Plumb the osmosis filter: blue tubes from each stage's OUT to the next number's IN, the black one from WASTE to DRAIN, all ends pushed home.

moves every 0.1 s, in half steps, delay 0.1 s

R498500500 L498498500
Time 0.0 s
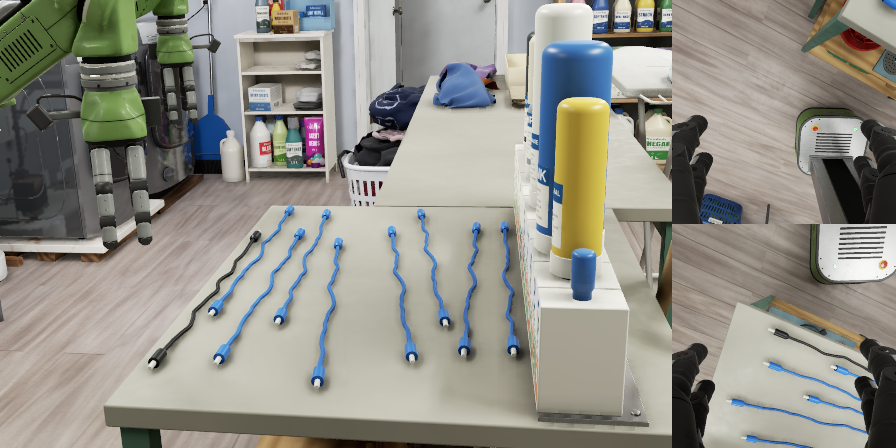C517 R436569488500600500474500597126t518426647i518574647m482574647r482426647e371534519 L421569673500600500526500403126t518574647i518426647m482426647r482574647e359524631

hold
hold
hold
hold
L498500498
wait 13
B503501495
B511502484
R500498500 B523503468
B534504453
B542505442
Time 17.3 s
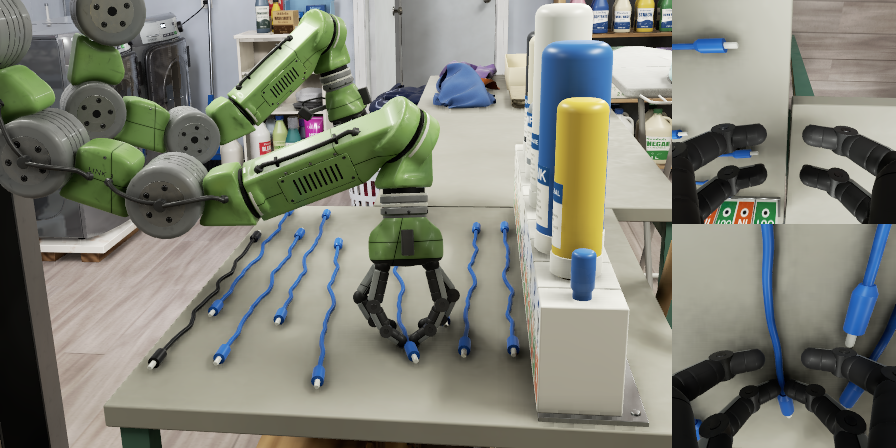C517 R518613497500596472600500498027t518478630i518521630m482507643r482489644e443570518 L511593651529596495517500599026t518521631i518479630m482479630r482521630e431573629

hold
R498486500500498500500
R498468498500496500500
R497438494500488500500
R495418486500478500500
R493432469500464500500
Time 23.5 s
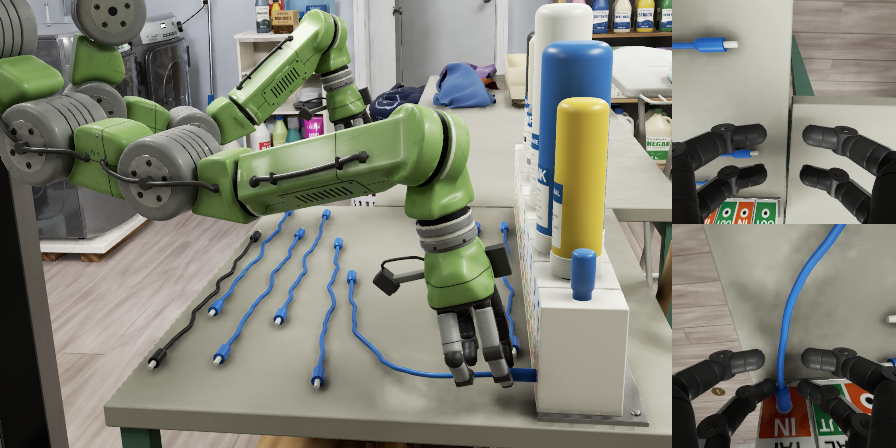C517 R536606457526596494523500597027t518479630i518521630m482521643r482484646e450557492 L511593651529596495517500599026t518521631i518479630m482479630r482521630e431573629

R496498500m500495501
Rm500496501
Rm500498502
hold
Rm500499501
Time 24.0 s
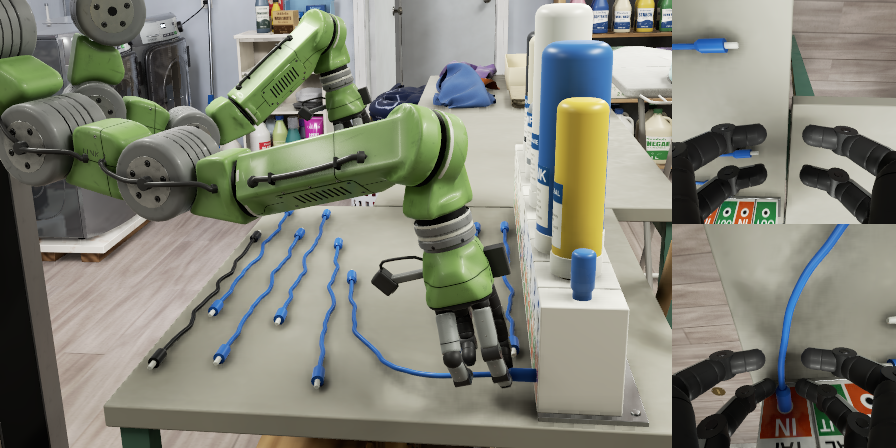C517 R536606457526596494523500597026t518479630i518521630m482517645r482484646e450557492 L511593651529596495517500599026t518521631i518479630m482479630r482521630e431573629

hold
hold
R492486501500496500500
R484470504500488500500
R471450513500476500500
R459438528500462500500
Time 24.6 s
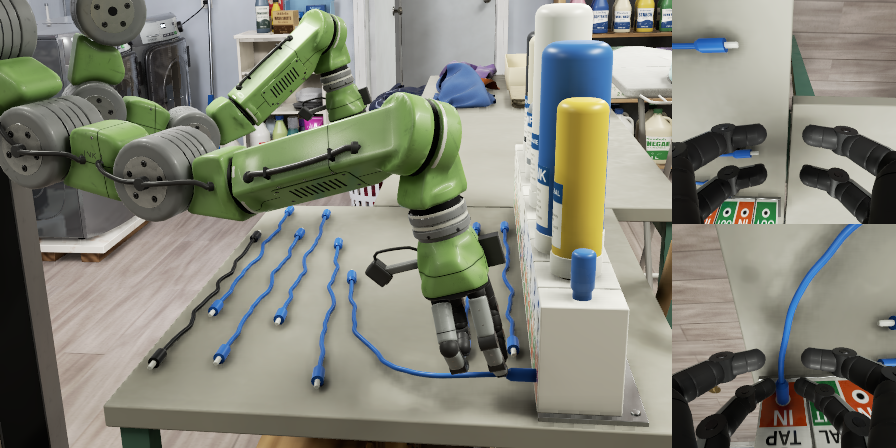C517 R534602458527596496516500599026t518479630i518521630m482516646r482484646e449557492 L511593651529596495517500599026t518521631i518479630m482479630r482521630e431573629

R453454555500450500500
R454480579500444502500
R455498593502442502500
R458502597502440502500
R460504599500440502500
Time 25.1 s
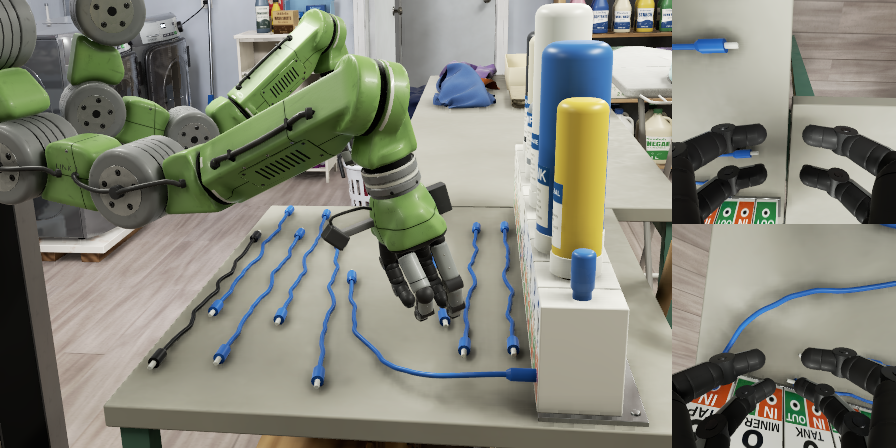C517 R522595476526596508469500595026t518479630i518521630m482516646r482484646e440561498 L511593651529596495517500599026t518521631i518479630m482479630r482521630e431573629

R462504598500440500500
R462504598502440500500
R462504600502440502500
R464504600502440502500
R464504600502440502500
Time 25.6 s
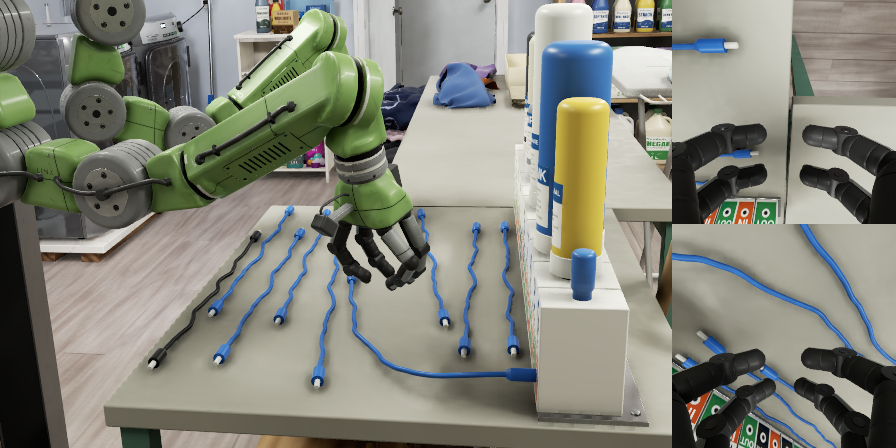C517 R512596503518596520423501564026t518479630i518521630m482516646r482484646e432564508 L511593651529596495517500599026t518521631i518479630m482479630r482521630e431573629

R464504602500440502500
R466504602500442502500
R470502596502446500500
R472502583502452500500
R478502561502466502500
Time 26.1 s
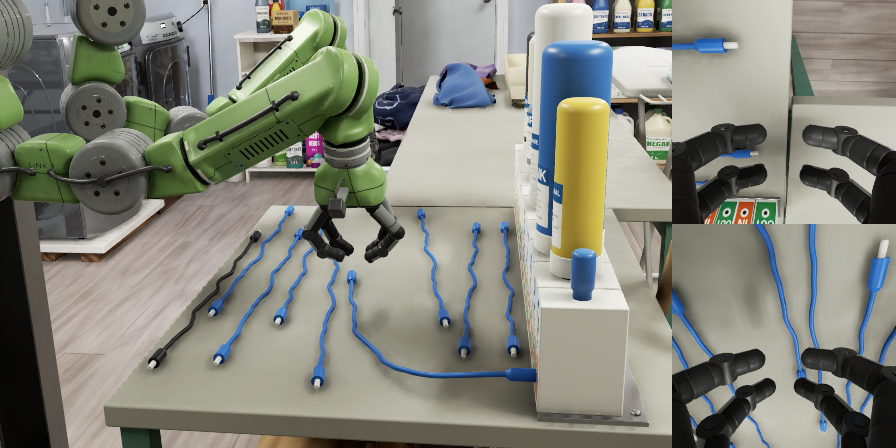C517 R503597530505596527401501516026t518479630i518521630m482516646r482484646e427562517 L511593651529596495517500599026t518521631i518479630m482479630r482521630e431573629

R486502536502478502500e497480512 Le502502500
R493500515
R496498504
R498500498500500500500
R498498498
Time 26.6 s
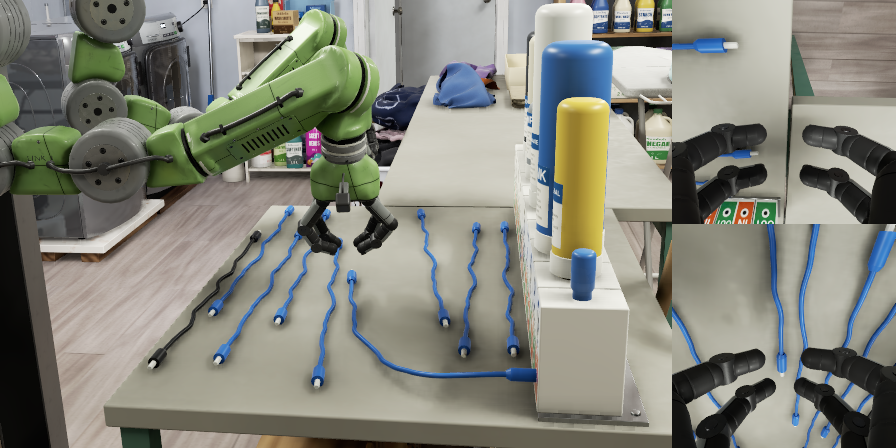C517 R500597537500596527400499502026t518479630i518521630m482516646r482484646e426559521 L511593651529596495517500599026t518521631i518479630m482479630r482521630e431573629

R498500500
R498508502
R500520504
R503542508
R505556510
R501554506
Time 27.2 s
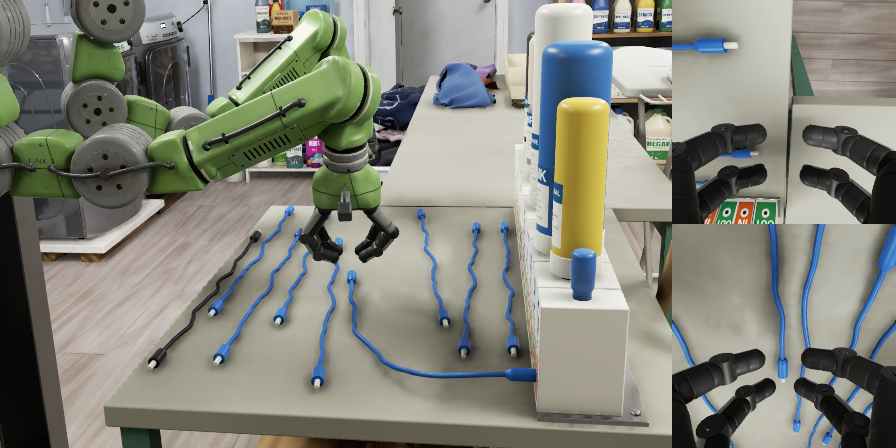C517 R501602538500596527400499502026t518479630i518521630m482516646r482484646e426562521 L511593651529596495517500599026t518521631i518479630m482479630r482521630e431573629

R498542502
R498530500
R498520500
R498508498
Rr500499501
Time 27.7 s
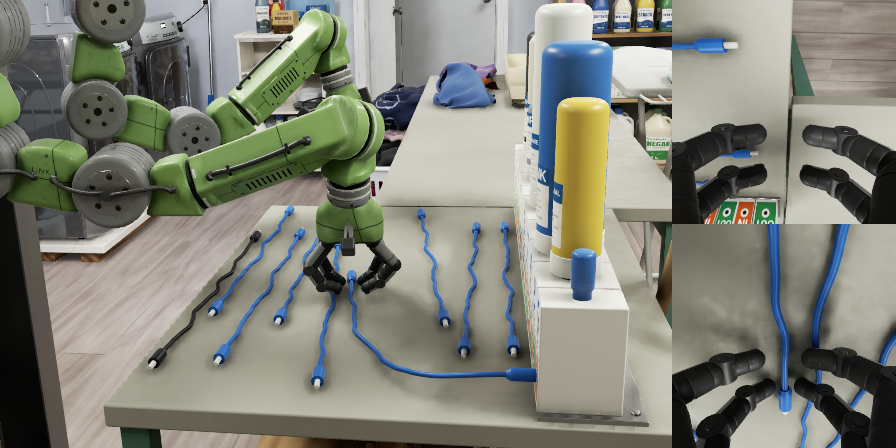C517 R502613539500596527400499502026t518479630i518521630m482516646r482485646e426567521 L511593651529596495517500599026t518521631i518479630m482479630r482521630e431573629

Rm500500501r500498501
Rr500497502
Rm500500502
R498504498r500496502
R498506498r500495502
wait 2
Rm500480490r500519492
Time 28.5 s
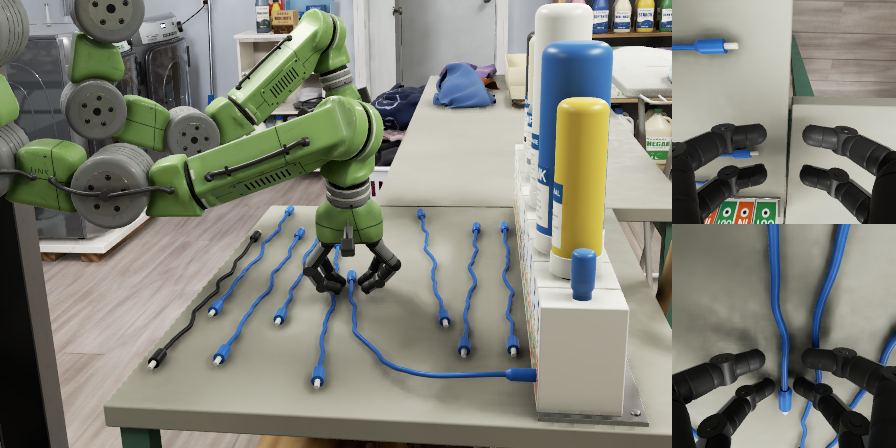C517 R501613539500596528400500502026t518479630i518521630m482516647r482484647e426568521 L510593651529596495517500599026t518521631i518479630m482479630r482521630e431573629

Rr500521490
hold
hold
hold
hold
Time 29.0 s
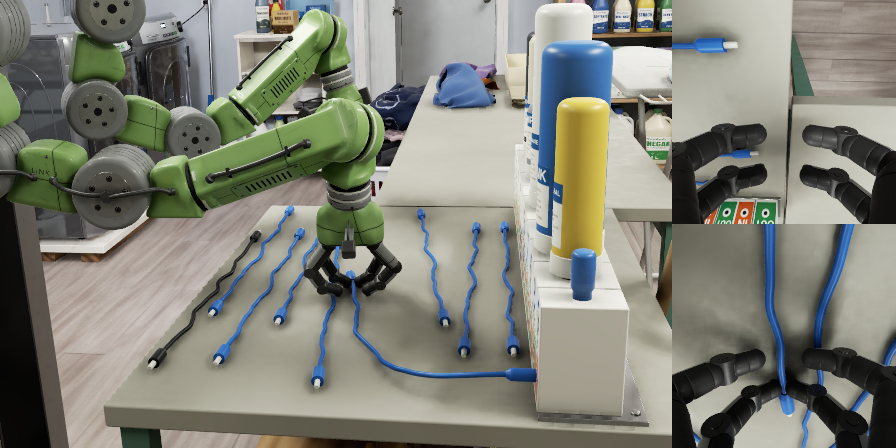C517 R502613539500596528400500502026t518479631i518521630m482508644r482490644e426568521 L511593651529596495517500599026t518521631i518479630m482479630r482521630e431573629

hold
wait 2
R496486500500502500500
R496466498500504500500
R497432494500510500500
R499410486500518500500
